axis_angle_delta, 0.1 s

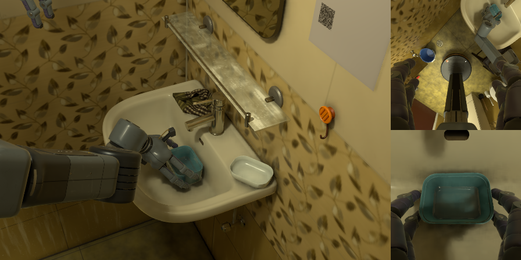R 777 -286 772, 46 -43 -78, -69 -73 0, 134, tips 22 -77 176, 22 76 176, -22 74 176, -22 -77 177. L 535 17 1397, 0 0 -100, 0 -100 0, 151, tips 22 88 176, 22 -88 176, -22 -88 176, -22 88 176. Camera -205 -673 1905, 70 24 -68, 34 -94 2

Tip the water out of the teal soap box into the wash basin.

right position: 0.3 -0.3 -0.6; rotation: 0.27 -0.75 0.60 0.2; gripper: 12.8; thumb: 0.0 0.3 0.0; index: 0.0 -0.4 0.0; middle: 0.0 -0.5 0.0; ring: 0.0 0.3 -0.1
left position: 0.0 0.0 0.0
